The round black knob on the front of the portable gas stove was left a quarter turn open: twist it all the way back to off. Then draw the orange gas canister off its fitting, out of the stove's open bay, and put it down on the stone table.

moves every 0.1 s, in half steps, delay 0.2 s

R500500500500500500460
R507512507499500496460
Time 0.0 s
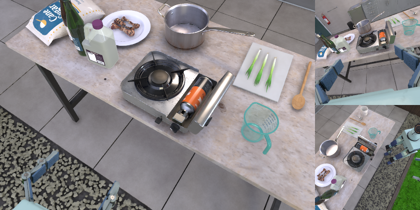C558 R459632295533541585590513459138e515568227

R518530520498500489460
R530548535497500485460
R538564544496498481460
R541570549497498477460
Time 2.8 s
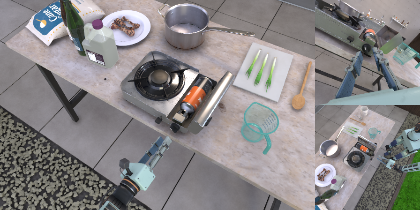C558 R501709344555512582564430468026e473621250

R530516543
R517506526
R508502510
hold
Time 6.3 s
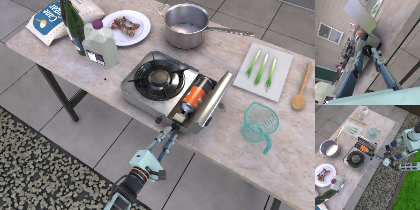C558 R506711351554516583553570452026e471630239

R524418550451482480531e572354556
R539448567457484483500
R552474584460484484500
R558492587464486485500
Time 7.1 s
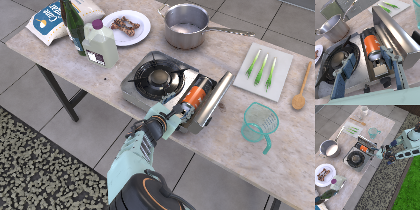C558 R520690374545553572578517439074e495588265

R536512544485492495500
R516508520492496498500
R505502507
hold
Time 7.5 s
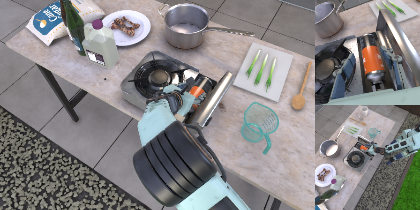C558 R531693389544562565582501443074e505587282

hold
R509522506502500500493
R516542511502498500500
R516550513
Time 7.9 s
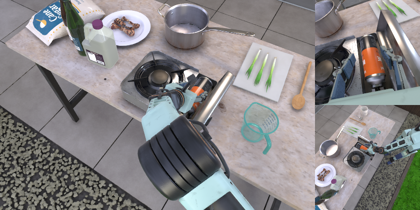C558 R532693390544563564583500444074e506587283

R512542513
R509530508500500502500
R503518505
R502508500
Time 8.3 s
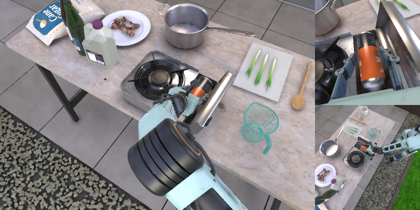C558 R535702392543563565583501444067e501595287

hold
hold
R500506500500498500460
R500506500502498502490
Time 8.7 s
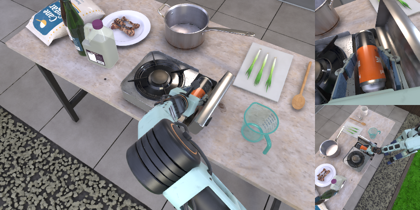C558 R535704393543563565583501444067e501596288

R502506500500500502490
R504508501498500500490
R504508501500500500490
R504508501500500500490
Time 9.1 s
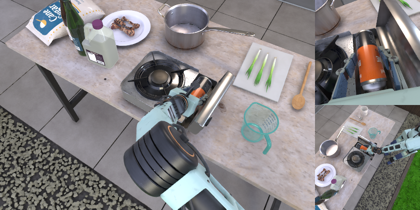C558 R535704393542563566583502445064e500596287

hold
hold
R504504501
R502498502
R502490502
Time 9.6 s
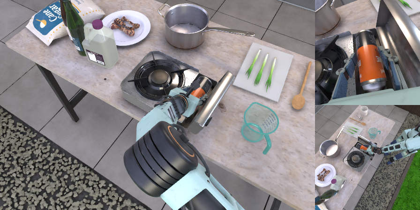C558 R535703393542562566583502445063e500597287

R502478502
R502458500
R500446500
R499438506
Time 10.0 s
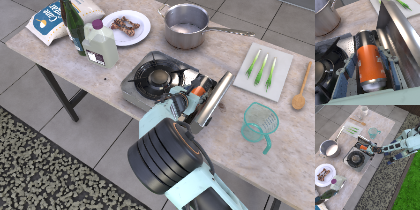C558 R535701393542563566583502445064e501594287

R498440510
R500460508
R499486504
R500498502
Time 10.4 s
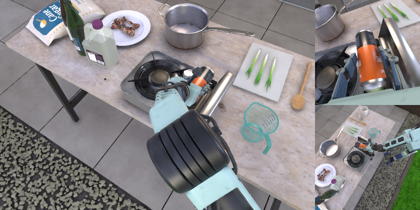C558 R535688395542563566583502445064e509585285

hold
R500494502
R501478516
R501458535500498500500
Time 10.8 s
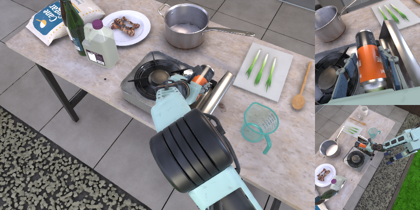C558 R535688395542563566583502445064e510584285

R509444555500486500500
R517442567500472500500
R520450563502460500500
R519462555502452500500
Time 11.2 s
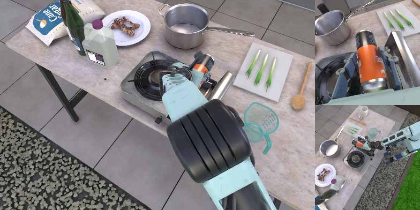C558 R536679404538563568587501451064e516582287

R517478544500452498500
R517486538500454498500
R515488536500454500500
R512482539502452498500
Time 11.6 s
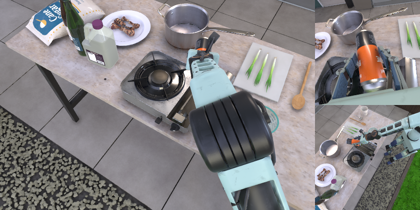C558 R540673415512563577599501483064e523579289

R521492537502452498500
R521498537502452500500
R519504537502452500500
R523506537502452500500
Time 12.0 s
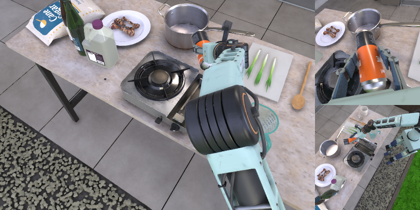C558 R544670423485562577598501519063e523585297

R523512539502450500500
R523520539500452500500
R526538540500456500500
R530556543502458500500
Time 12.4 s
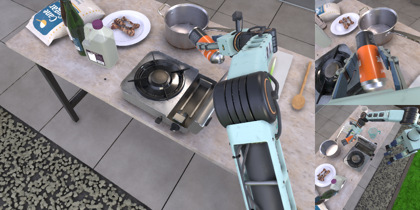C558 R548672432458563565584500554063e537595312

R532578535504470503500
R530592524504488503500
R520598514
R515602505
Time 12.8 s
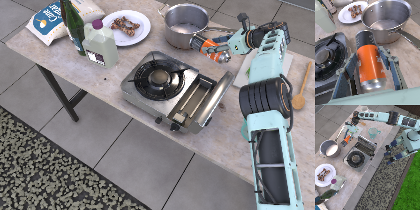C558 R555687440442563551566500575063e558618326

R510584500
R506550499
R498522500
R498514500
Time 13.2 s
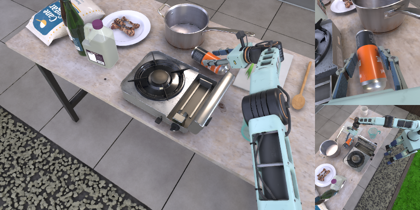C558 R558706441441562552566500575063e564633329

R500508500
hold
hold
R502504498498500500512
hold
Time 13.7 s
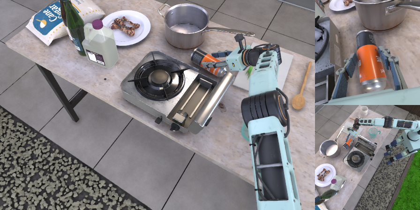C558 R557708441442562552566500575063e564635330

hold
hold
R500494500
R505476497
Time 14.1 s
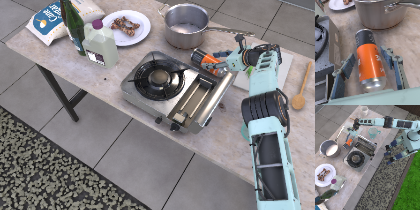C558 R558709441442563552566500575076e564635330

R508454491
R513432488
R513424486500500500500
R517418485
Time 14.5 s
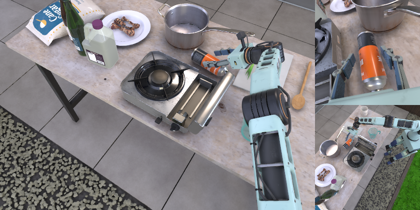C558 R559704440442563552567500575076e563631329

R517418485
R517418487
R515426487500498500519
R513440488
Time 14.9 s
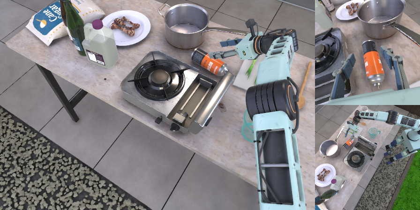C558 R562686437442562553567500574076e562619326

R510462492
R502482498
hold
hold
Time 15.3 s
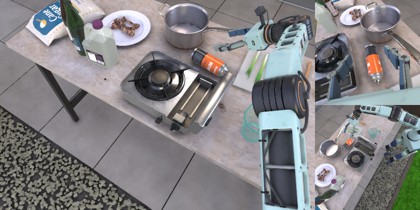C558 R565673435442562552567500575095e563611324

hold
hold
hold
hold
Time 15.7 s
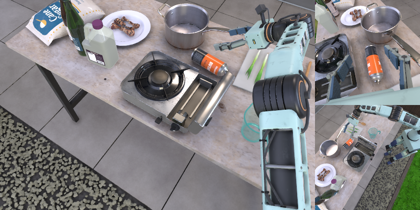C558 R565672435442562552566500575095e563611324

hold
hold
hold
hold
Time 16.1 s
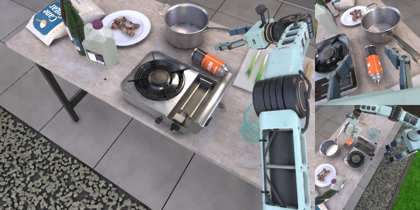C558 R565672435442562552566500575095e563611324

done
